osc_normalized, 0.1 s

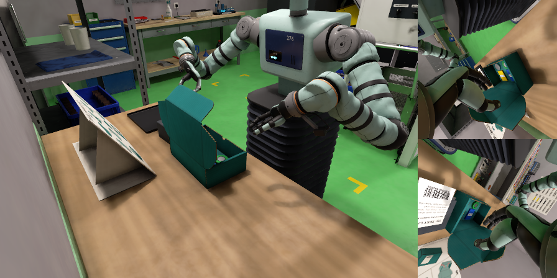R 461 -142 1006, 78 36 -51, -54 79 -28, 35, tips 13 15 105, 18 63 106, 4 63 105. L 461 247 1004, 78 -35 -51, 54 79 28, 35, tips 13 -15 104, 18 -63 106, 3 -63 105. Base. Camera 903 699 1355, -46 -72 -52, -83 56 -4

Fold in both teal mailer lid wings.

[0.039, -0.058, -0.017, 0.077, 0.117, 0.034, 0.11, 0.000, 0.000, 0.000, 0.000, 0.000, 0.000, 0.000, 0.000, 0.000, 0.039, 0.055, -0.015, -0.077, 0.113, -0.034, 0.13, 0.000, 0.000, 0.000, 0.000, 0.000, 0.000, 0.000, 0.000, 0.000, 0.000, 0.000, 0.000]
